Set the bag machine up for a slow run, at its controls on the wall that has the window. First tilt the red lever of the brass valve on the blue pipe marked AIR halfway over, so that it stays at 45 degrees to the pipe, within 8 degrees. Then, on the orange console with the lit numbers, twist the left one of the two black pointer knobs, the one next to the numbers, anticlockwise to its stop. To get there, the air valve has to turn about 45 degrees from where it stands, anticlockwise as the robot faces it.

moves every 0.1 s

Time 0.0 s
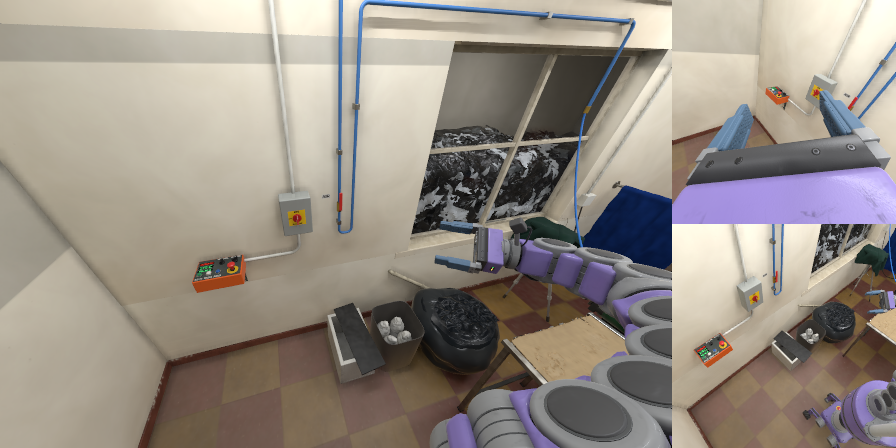C533 R563591362409509541535462586094e604567282

R499498498
B502502500
B506506501
R497499500 B512511501
B518517501
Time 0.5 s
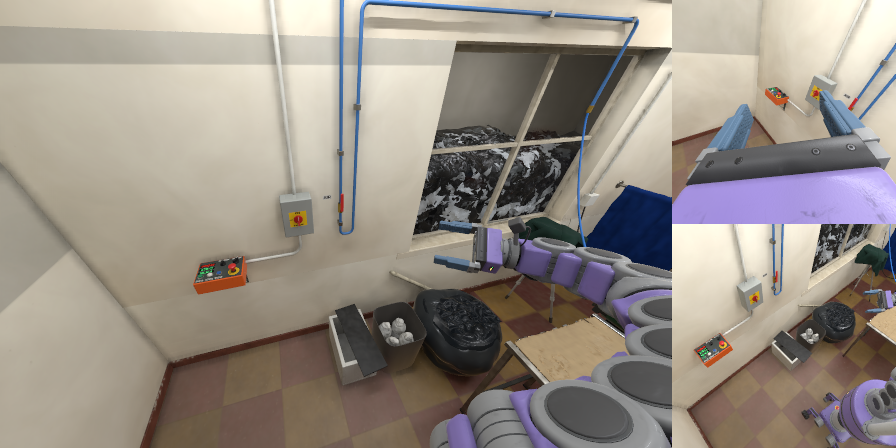C533 R562591362409508541535462586094e603567282

B523523502
B529528503
B534532503
B539536503
B542539504
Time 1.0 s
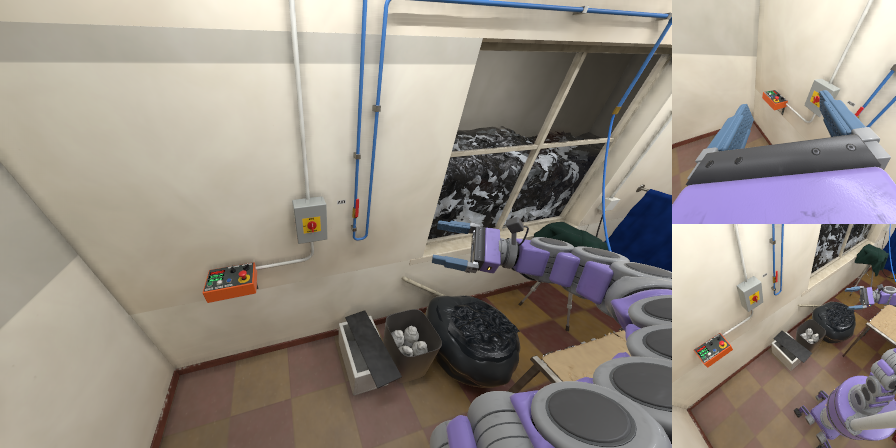C533 R562591362409509541535462586094e605567280

B546543504
B548545504
B550547504
B551548505
B552549505
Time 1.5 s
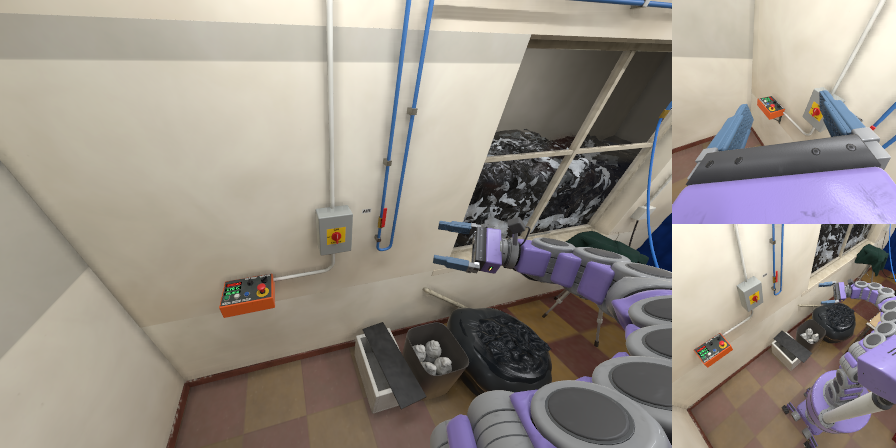C533 R562591362409509541535462586094e606567279

B552549505
B551548504
B550547504
B547544504
B544541504
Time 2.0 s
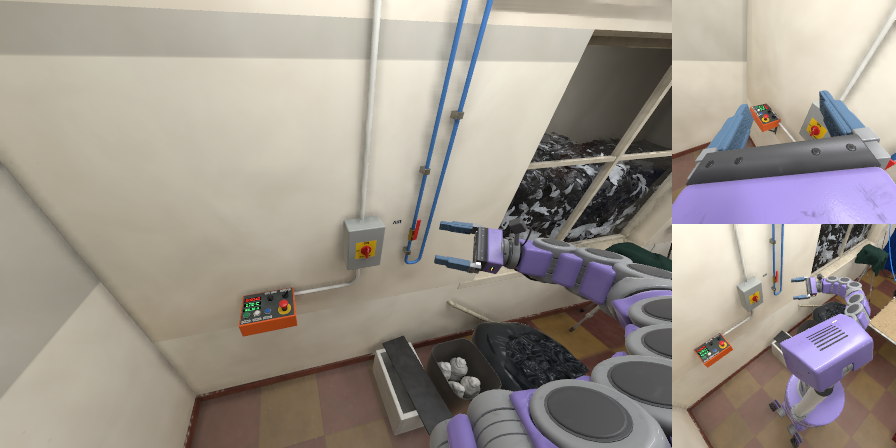C534 R564591362409509541535462586094e607567279

B540538504
B535534504
B531530503
B526525502
B521519502
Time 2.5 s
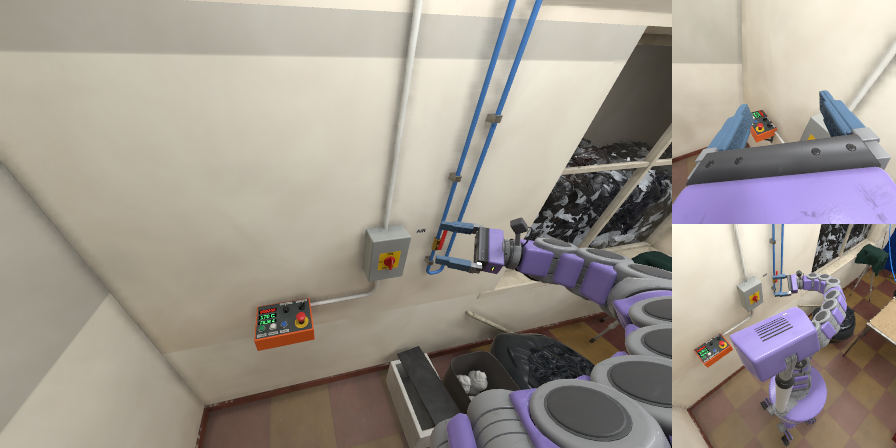C534 R564591362409509541535462586094e607567281

B515513501
B509508501
hold
hold
hold
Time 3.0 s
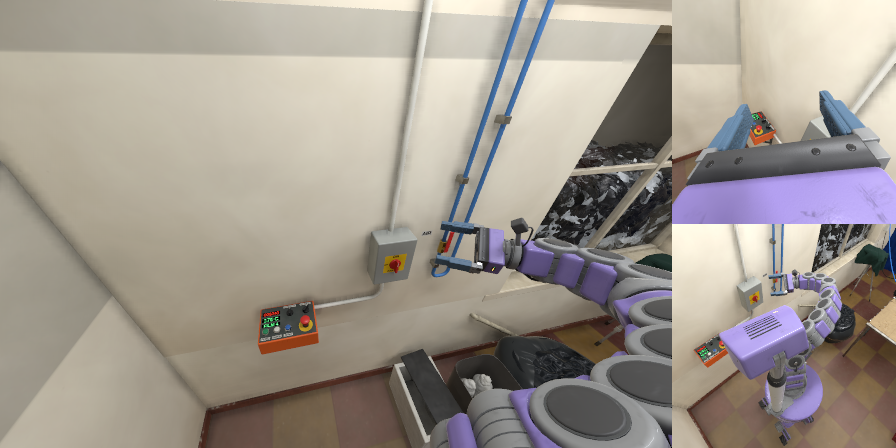C533 R564591362409509541535462586094e606567282

hold
hold
hold
hold
R501500501499501499500
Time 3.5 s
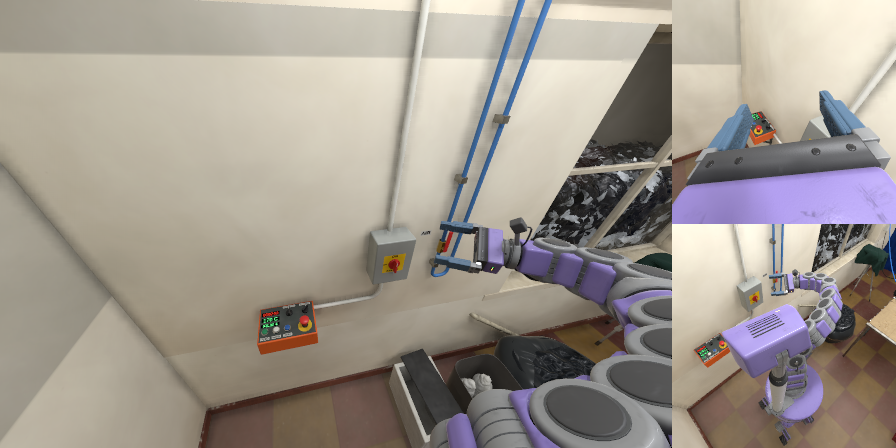C533 R564591362409509541535462586094e605567282

R506502505497503499500
R513505511494507498500
R520509516491510497493
R526512521489512497500
R529514524488513497492
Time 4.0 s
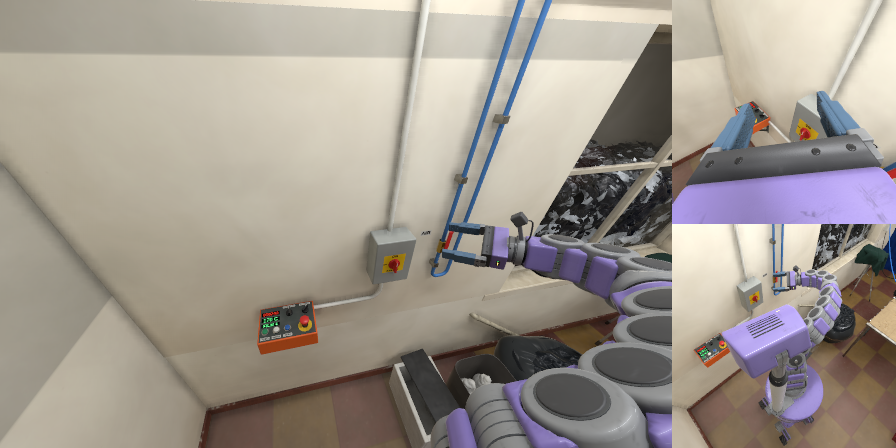C533 R575596371417520553547474584083e605566285

R529515526487514497500
R529515526488515497493
R530515526488516496500
R530516525488516496493
R530517526489517496500
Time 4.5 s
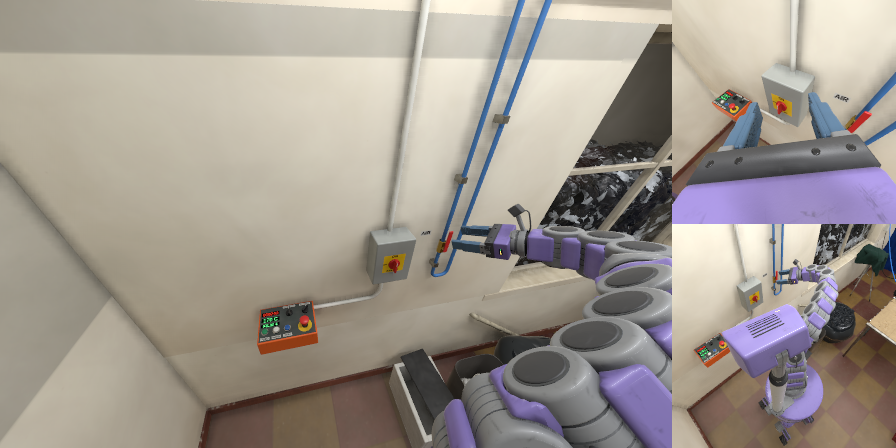C533 R592605386435538566567488573066e604564293

R528518527489517497493
R528518527489517497500
R527518527490517496492
R526519527490518496500
R524521527490518497493
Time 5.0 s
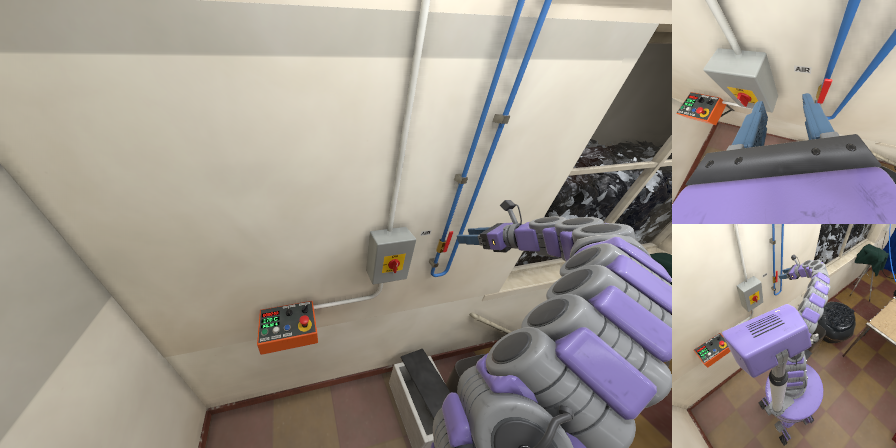C533 R607616401459555572586497551046e602565305

R522522528490517497500
R520522528490517497500
R515523526491517497500
R510522524492515498500
R504516517494511499500
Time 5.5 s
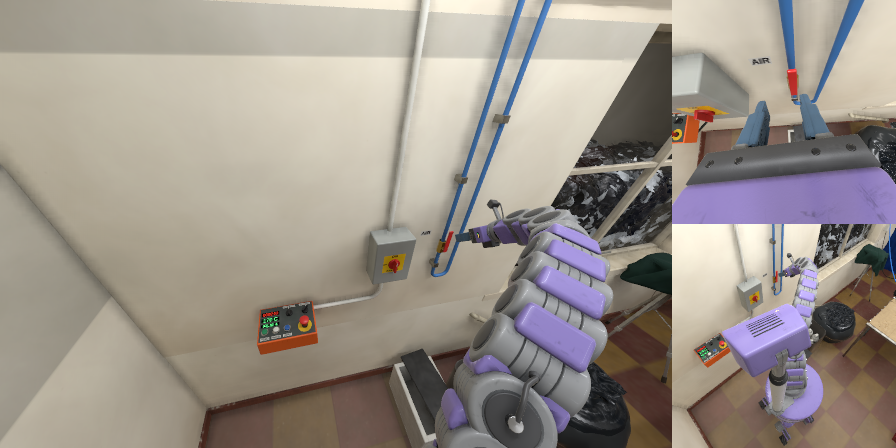C534 R616628415481569570597500526044e597570320

R502510510497507499500
R500503503499504499500
hold
hold
hold
hold
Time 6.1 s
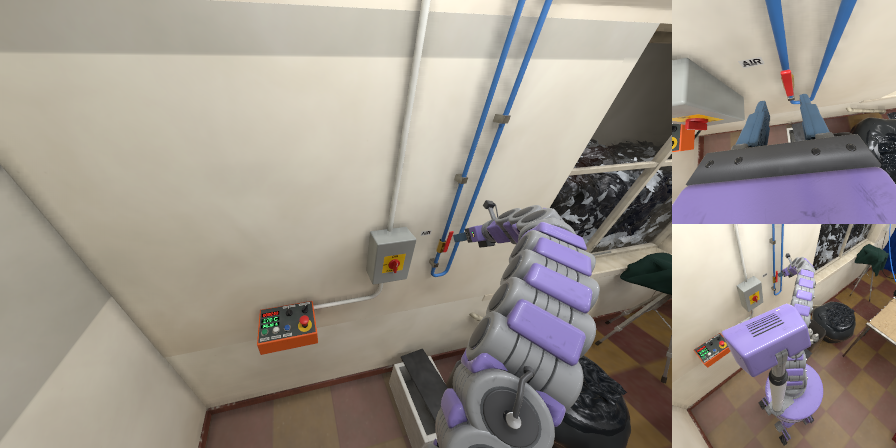C534 R616630417485571569598500521044e595571323

hold
R498498498
R498498497
hold
R499498498
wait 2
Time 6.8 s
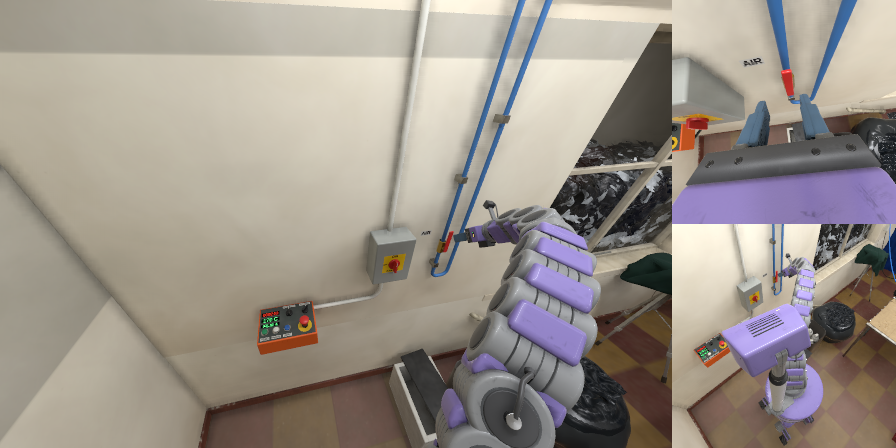C534 R616630417485571569598500521044e595570323

R498501503
R498505508
R498510516
R498513521500500499500
R497517522
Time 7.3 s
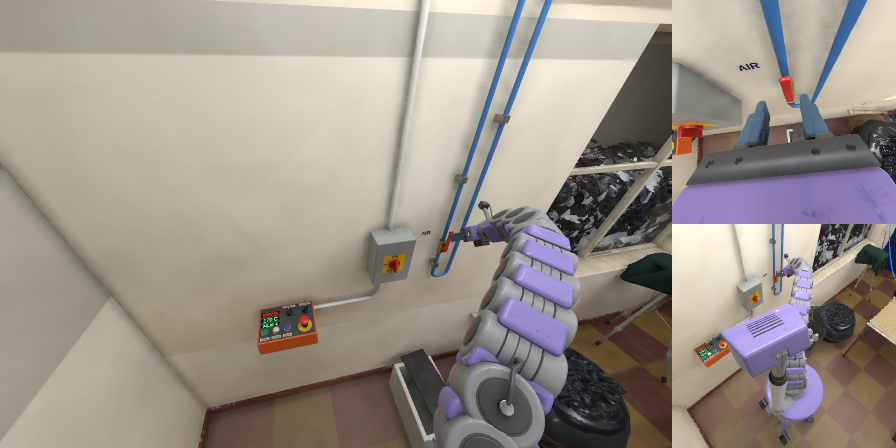C534 R616634422485571569598500522044e595577329

R496518521500500500494
R496514518
R497513514
R497507509
R497504504
